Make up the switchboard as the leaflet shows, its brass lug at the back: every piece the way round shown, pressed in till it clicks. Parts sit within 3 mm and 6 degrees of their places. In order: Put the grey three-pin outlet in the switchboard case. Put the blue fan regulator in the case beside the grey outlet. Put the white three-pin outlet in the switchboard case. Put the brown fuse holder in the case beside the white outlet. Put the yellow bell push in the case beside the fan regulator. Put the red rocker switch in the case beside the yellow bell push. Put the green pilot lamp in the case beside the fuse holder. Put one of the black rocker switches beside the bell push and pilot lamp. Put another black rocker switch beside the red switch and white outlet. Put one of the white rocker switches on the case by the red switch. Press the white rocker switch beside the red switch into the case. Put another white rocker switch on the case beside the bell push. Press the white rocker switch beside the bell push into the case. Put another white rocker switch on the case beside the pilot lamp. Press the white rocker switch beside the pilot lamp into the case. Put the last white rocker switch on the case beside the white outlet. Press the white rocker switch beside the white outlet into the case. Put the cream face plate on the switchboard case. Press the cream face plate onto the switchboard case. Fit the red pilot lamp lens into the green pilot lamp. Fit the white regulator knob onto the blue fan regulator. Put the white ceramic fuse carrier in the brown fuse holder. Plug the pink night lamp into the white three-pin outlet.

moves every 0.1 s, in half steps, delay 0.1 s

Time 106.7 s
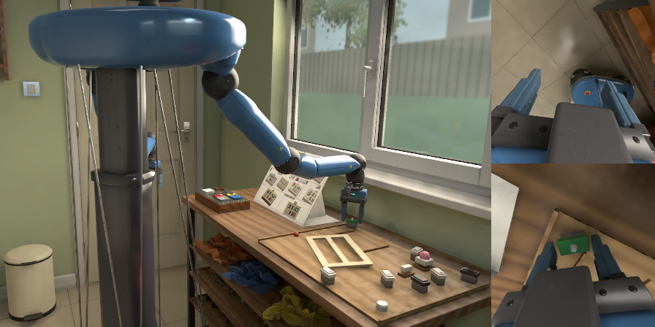C511 R609628632500600500592500460055e538561595 L388620721500600500594500466094e383577642

R500498500499500498460
R498500501500500500460
R499500498500500500460
R499500498500500500490
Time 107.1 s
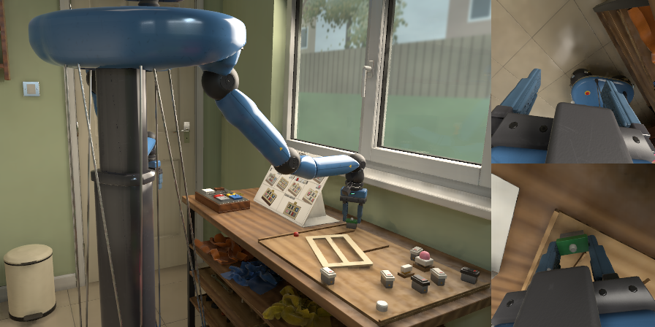C511 R609627632500600500592499460044e538561595 L388620721500600500594500466094e383577642

R500500500500500500490
R500496500502500499490
R500476500503498497500
R497450497504498494500
